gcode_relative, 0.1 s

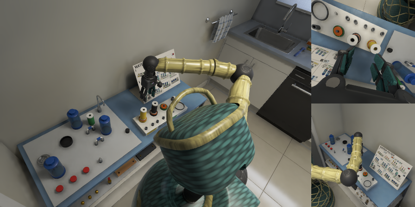R 660 -183 224, 0 0 -100, -29 96 0, 56. Camera -1 203 986, 56 -39 -73, -46 -88 11

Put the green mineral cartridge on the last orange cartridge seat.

G91 G1 X5.3 Y22.3 Z6.1 A0.0 B0.0 C1.3 S56.0
